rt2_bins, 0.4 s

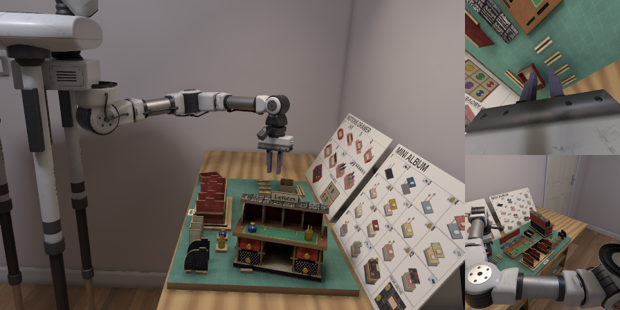R 822 -59 96, 0 -6 -100, -82 57 -4, 22. Base. Camera 480 -1208 506, 16 94 -29, 99 -16 3

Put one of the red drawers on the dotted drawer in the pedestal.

0 173 161 112 127 135 174 203 128 128 128
